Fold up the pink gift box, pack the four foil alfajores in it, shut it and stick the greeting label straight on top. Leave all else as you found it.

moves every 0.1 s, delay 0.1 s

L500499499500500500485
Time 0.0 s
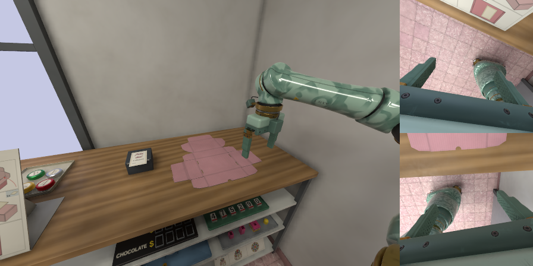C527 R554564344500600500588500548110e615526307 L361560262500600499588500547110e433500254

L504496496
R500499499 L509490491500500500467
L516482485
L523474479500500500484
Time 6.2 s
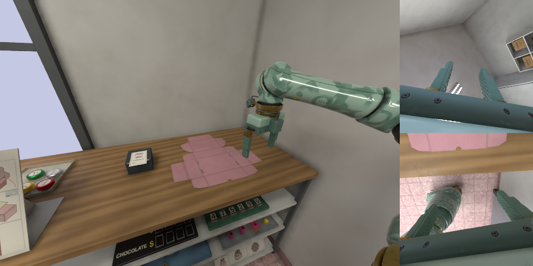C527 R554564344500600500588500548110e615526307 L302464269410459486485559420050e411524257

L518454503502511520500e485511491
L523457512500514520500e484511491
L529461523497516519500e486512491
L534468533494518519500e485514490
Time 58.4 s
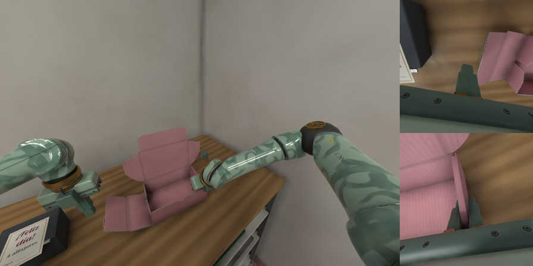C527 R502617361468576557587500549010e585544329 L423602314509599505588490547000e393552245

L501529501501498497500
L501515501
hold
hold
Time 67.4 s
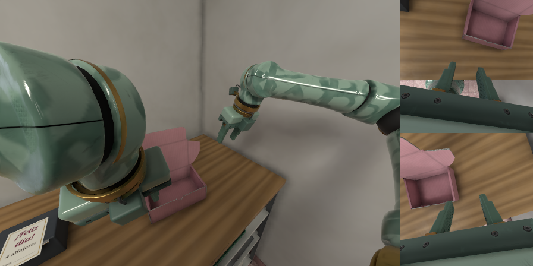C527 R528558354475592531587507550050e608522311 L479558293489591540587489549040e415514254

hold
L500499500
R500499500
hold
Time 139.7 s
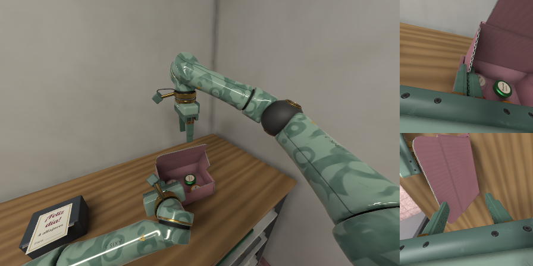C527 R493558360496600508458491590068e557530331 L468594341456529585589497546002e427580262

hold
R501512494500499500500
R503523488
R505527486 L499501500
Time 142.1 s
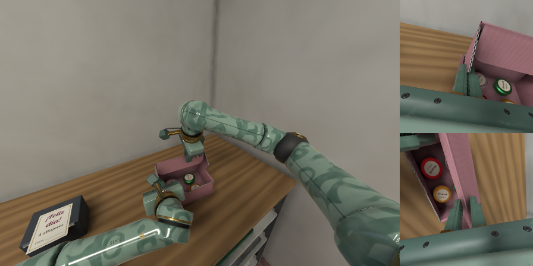C527 R493581357485594531460465585018e570553332 L467595342456529585588497547002e427579262

R503500494483500492500 L501500497499501500510
R502499496489500495500 L506497487498502501500
R501501497495500498497 L511495477498502501500
R501502497498500499509 L511493472497503500500e499512494
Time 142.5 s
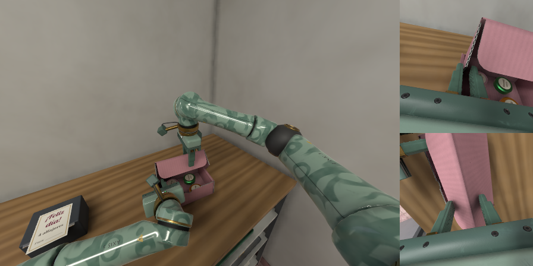C527 R494582354496600508457491590047e564547332 L468594339457530585589499545014e426580261

R501503497500500499500 L508492472495504500505e496509494
R502506496503500501500 L498492474492507501500e485502492
R503511494507500503500 L487492478489510502503
R504515493512500506500 L480493482488512502500
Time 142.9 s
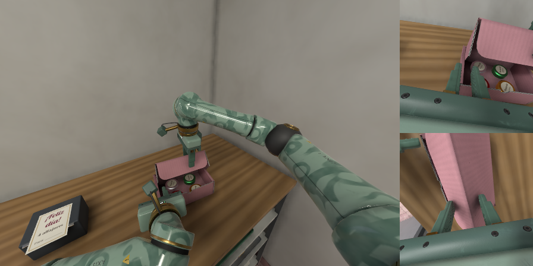C527 R495583353496600508457491590046e565548333 L471591328463536586592502539019e423584258

R504518492515500507500 L477494485488513502503
R504520492516500508500 L476494487489514502500
R503520493515500507500 L475494488489514501504e459473477
R502519494512500506500 L475494489490514501500e460473473
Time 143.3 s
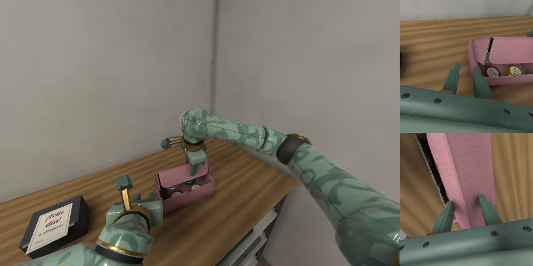C527 R496589350487595528459469586046e574556331 L462589321478550584598510519025e407576252

R502518495509500505500 L475494490492514500500
R501517496505500503500 L480494492494512500500
R501515497 L485495495496509500500
R501509498 L492498498497505500500
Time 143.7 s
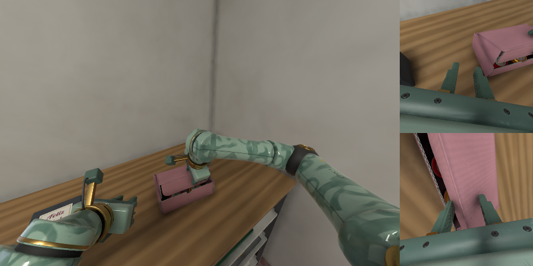C527 R497597348480589541462455580047e579563329 L452586317494559580599513499029e393567240

L497499499499502500500
hold
hold
hold
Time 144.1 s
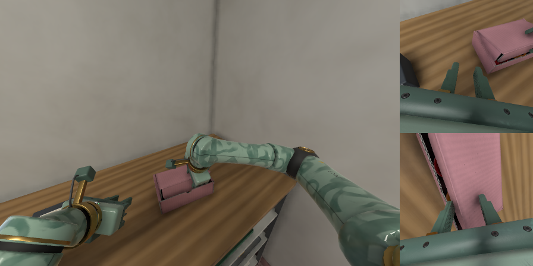C527 R497599348480589541462455580047e579564329 L450586316497561579599513493029e390566236

hold
L501500501
L501501501
hold
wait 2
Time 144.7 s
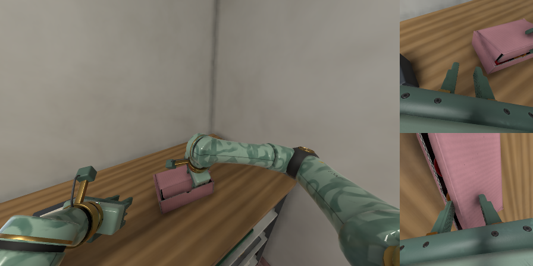C527 R497599348480589541462455580047e579564329 L450586316497561579599513494029e390566237

R501501499492500496500
R502501498484500492500
R502502497482500491500
R503503494483500492523
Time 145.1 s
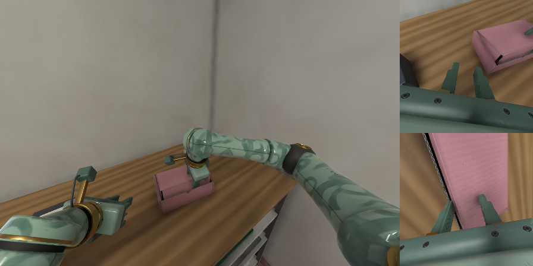C527 R498599347487595528459469586047e577562330 L450586316497561579599513494029e390566237

R505507490488500495500
R506510488493500497523
R505511489
R503511492
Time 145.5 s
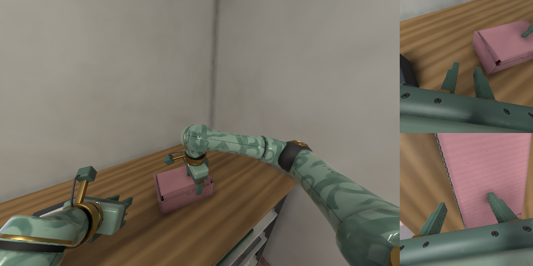C527 R500602343493599513457486589078e574560331 L450586316497561579599513494029e390566237

R502512495
R501512498
R501508499
hold
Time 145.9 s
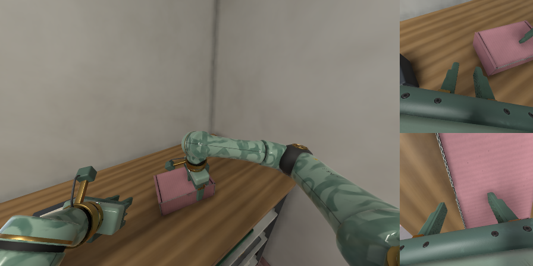C527 R500606342493599513457485589078e575562330 L450586316497561579599513494029e390566237

hold
R501493499
R501482499e497492502
R500466500
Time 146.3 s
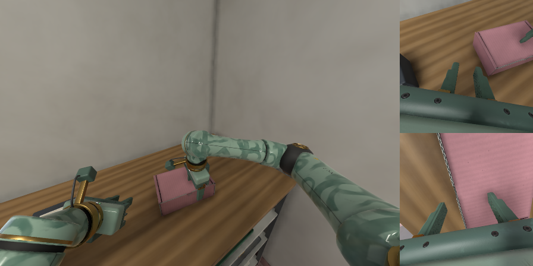C527 R501604342493599513457486589078e576562330 L450586316497561579599513494029e390566237

R499455500
R500450500
R500452500
R500461500
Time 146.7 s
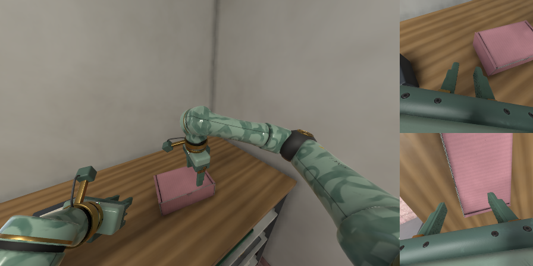C527 R500586342493599513457486589078e574551331 L450586316497561579599513494029e390566237

R500472499
R500486500
R500495500
hold
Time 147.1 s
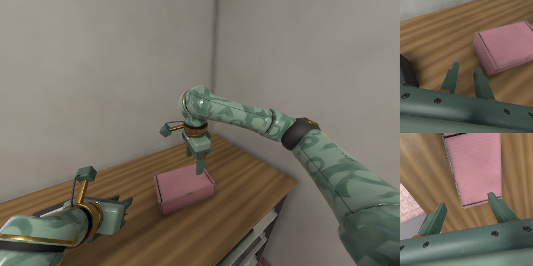C527 R500576342494599512457486589078e573542331 L450586316497561579599513494029e390566237

hold
B500499500
B497495504
B492488510
B487480518
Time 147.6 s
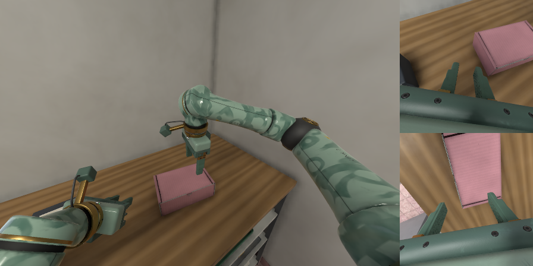C527 R500576342494599512457486589078e574542331 L451586316497561579599513493029e391566237

B483473525
B480466530
B477461534
B475458536
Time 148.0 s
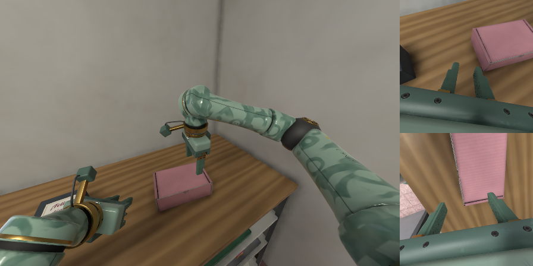C527 R500576342494599513457486589078e574542332 L450586316497561579599513493029e391566237

B475458537
B476459536
B477462533
B480467529
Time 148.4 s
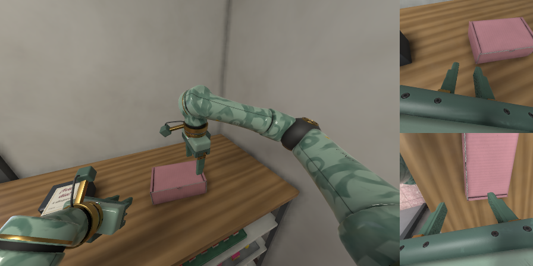C527 R500576342494599513457486589078e573542332 L450586316497561579599513494029e390566237

B484474523
B489482516
B494490509
hold
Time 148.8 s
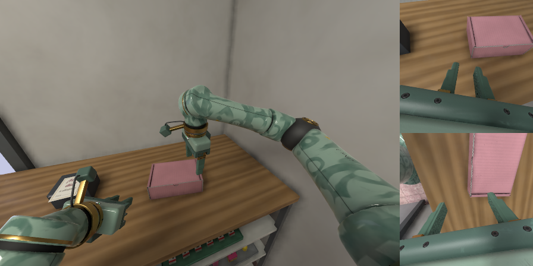C527 R500576342493599513457486589078e573542332 L450586316497561579599513494029e390566237

hold
L498500500500500501500
L489501501501503507500
L476504502502506514500
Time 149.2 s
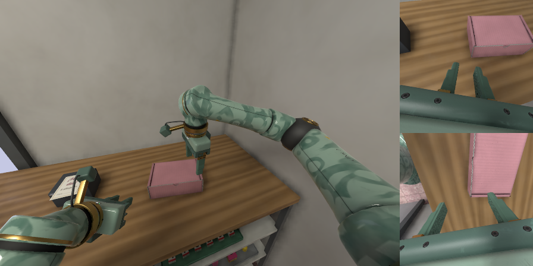C527 R500576342494599513457486589078e573542331 L450586316497561579599513494029e390566237

L460507503503509522500
L449508505504511529500
L444509505503512532500
L443509505503512533500e486491468
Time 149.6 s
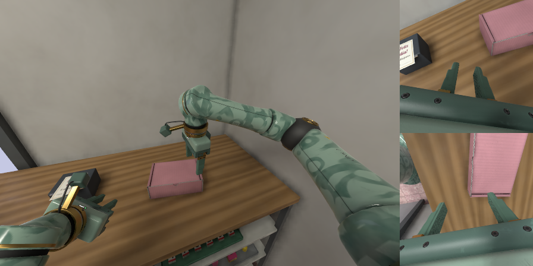C527 R500576342494599513457486589078e573542331 L435589318488556582589543483029e385565227

L443509505502511533500e489490472
L443508506501510534500
L444509505500509534500
L446508505499508533500
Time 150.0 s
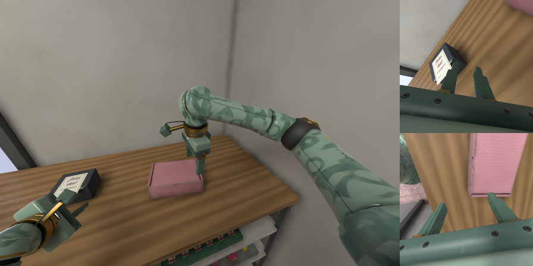C527 R500576342494599513457486589078e573542332 L410593320476545586553580473029e380562215

L455507504499506527500
L468504502499504520500
L483502500500501511500
L495500500
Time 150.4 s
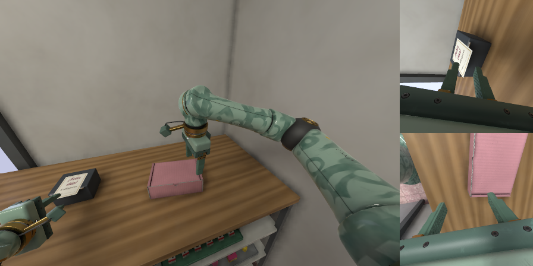C527 R500576342494599513457486589078e573542331 L391596322468535588515593468029e379561209

L500499500500500500500
L501499500
hold
hold
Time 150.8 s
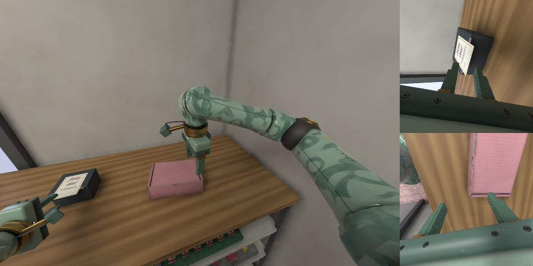C527 R500576342494599513457486589078e573542331 L390596322467535588512594468029e379561209

hold
hold
L500499499
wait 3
L496504507e501499506
L491509515500500500496e502501512
L489510521e504503516
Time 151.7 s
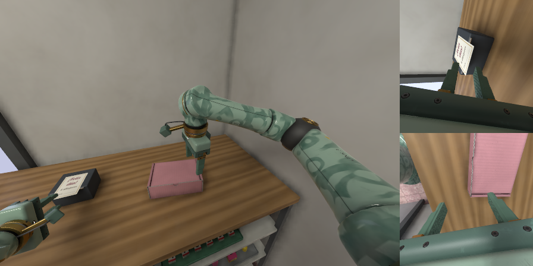C527 R500576342494599513457486589078e573542332 L389597323467534588512594468029e379561210

L489509522e505504518
L492504518e504501514
L496502512501500500484
L499499506
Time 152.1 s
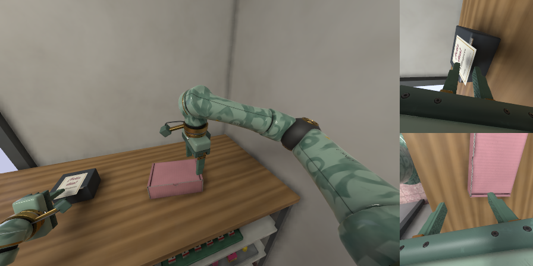C527 R500576342494599513457486589078e573542331 L384600332467535588512594467025e381562217

L499497501500500500492
L500495499
L500498498
hold
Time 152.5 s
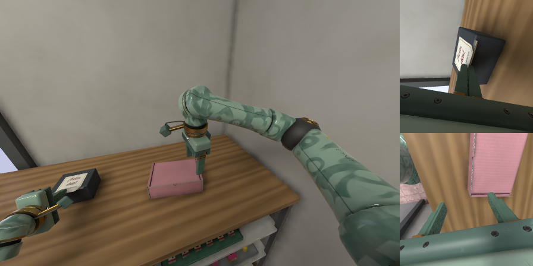C527 R500576342494599513457486589078e573542331 L384599334467534588512594468000e381562218

L501498498
hold
hold
hold
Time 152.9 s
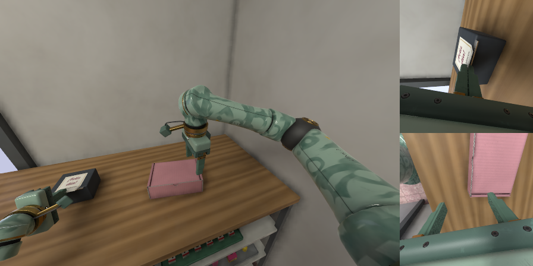C527 R500576342494599513457486589078e573542331 L384599333467534588512594468000e381562218

L501498497
L502496495
L502493493
L502490492
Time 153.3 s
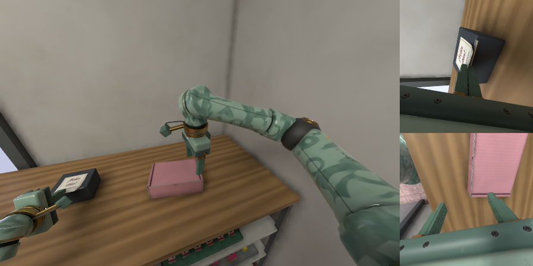C527 R500576342494599513457486589078e573542331 L384598332467534588512594468000e381561217

L504488490
L506485486
L507483482
L508481477
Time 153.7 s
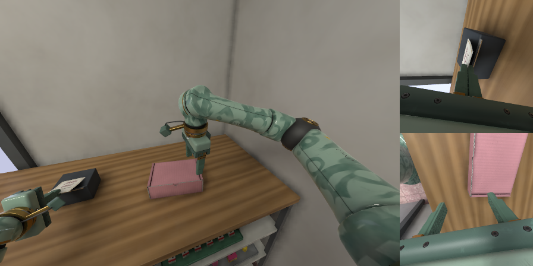C527 R500576342494599513457486589078e573542331 L386593327467534588512594468000e379559213

L510479473
L511478469
L512478467e496487473
L510483472
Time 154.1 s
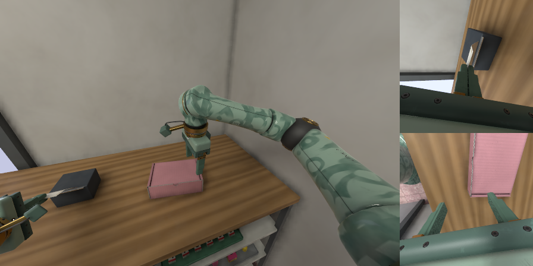C527 R500576342494599512457486589078e573542331 L390584315467534588512594468000e377556204

L507489480
L504495490
hold
hold
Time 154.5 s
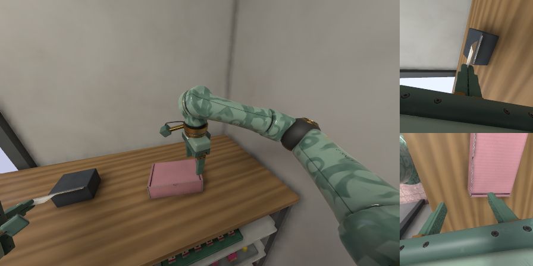C527 R500576342494599513457486589078e573542331 L393580308467534588512594468000e377553197

hold
R502500508499501499493 L510499505500501500500
R504502519498503499477 L521500512499502500500
R506505532496505498500 L534500520499503500500
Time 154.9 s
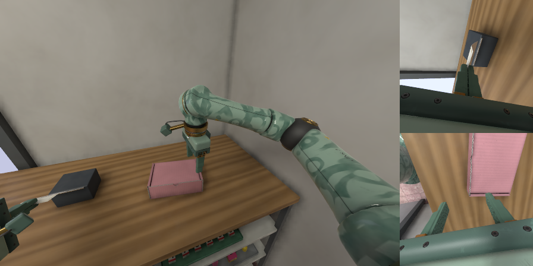C527 R501576345495599512458487590057e573542332 L396580310468534588512594468000e377553198

R507506540496507497482 L543500525500503499500
R506509543497508497500 L547500526500503499500e510503549
R503513543498509497478 L548499526500504500500
R500516542498510498500 L548498526500504500500
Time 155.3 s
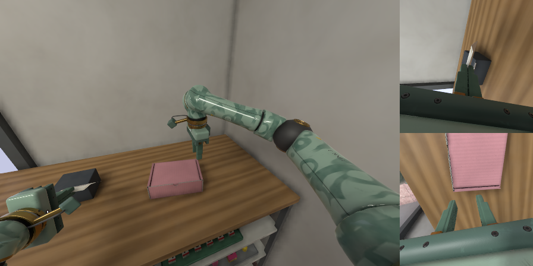C527 R503579361499600506467494594022e569544332 L414580320472535590511594467000e379555215

R497516540499510499485 L548499527500504500500
R496514532499508501500 L547499527500504501500e524502546
R496509522499505502500 L547497526500504503500e527500544
R497504511 L547495526501504504500e530501541
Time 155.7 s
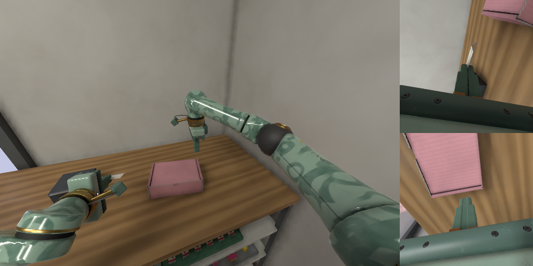C527 R502585376501600502479498598000e559547332 L434580332477535591508594466000e388556236

R499501503501501501500 L548495526502505505500e532501538
L548498525501504504500e535502536
L548500524501502502500e538504534
L548502524500501499500e541505531
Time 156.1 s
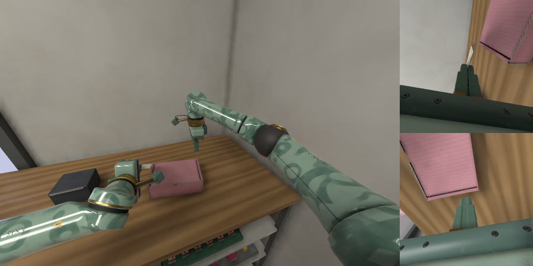C527 R501586378500600502480498598000e556548332 L454579344480533592501594467000e402557253

L547504524500501498500e543505528
L548505524500500497500e545505524
L546505522500500497500e545505521
L538503518500500497500e538503515
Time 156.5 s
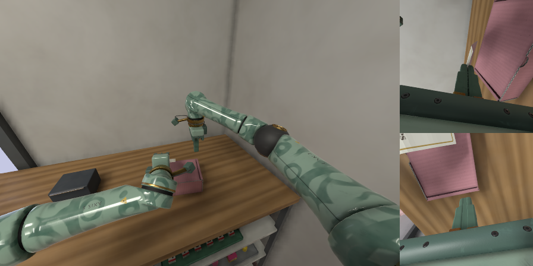C527 R501587378499600502480498598000e556548332 L474581355481533592504594467000e420559266

L527503513e528501510
L514501507500500498500e514500504
hold
hold
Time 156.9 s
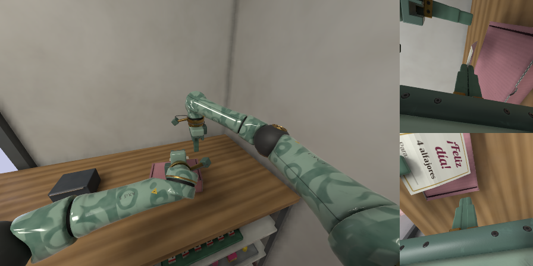C527 R501586378499600502480498598000e556548332 L484582360482534592507594466000e433560270

hold
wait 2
R500499499
L499499499
R500499499
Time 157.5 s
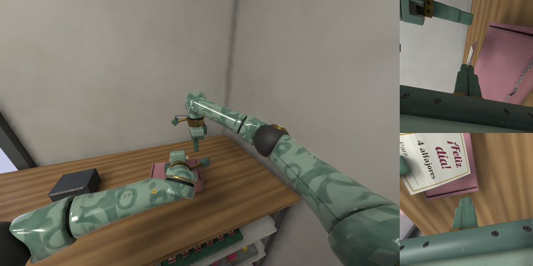C527 R501587378499600502480498598000e556548332 L484582360482534592507594466000e433560270

hold
L500500500
L500501500
L500506498500501501500
L499511497500502501500
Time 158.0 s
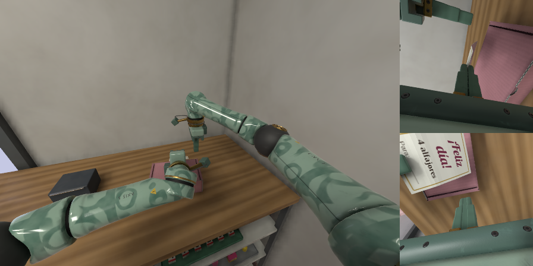C527 R501586378499600502480498598000e556548332 L484582360482534592507594466000e433560270

L499514498
R499499499 L500516499
R494501499 L501516496
R486503498 L501515492
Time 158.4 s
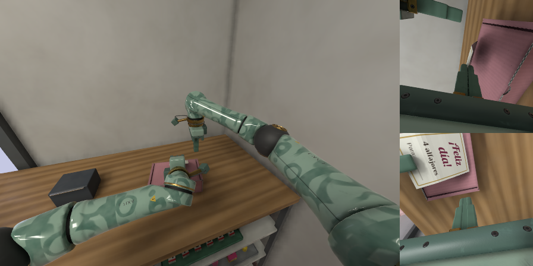C527 R501586378499600502480498598000e556548332 L484588359483534592505594466000e432563270

R477506496 L501515490
R472508496501501500500 L501515491
R470510496 L502513494
R471512496 L501511496
